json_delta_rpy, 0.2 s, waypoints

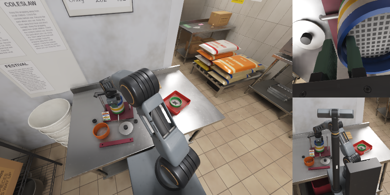R 520 205 154, 0 0 -100, 99 -16 0, 17. Base. Head -18 48. Camera 15 142 747, 63 -21 -75, -31 -95 0

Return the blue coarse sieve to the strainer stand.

{"arm": {"position": {"x": 0.1, "y": 0.0, "z": 0.0}, "rotation": {"roll": 0.0, "pitch": -0.1, "yaw": 0.1}, "grip": 0.29}}
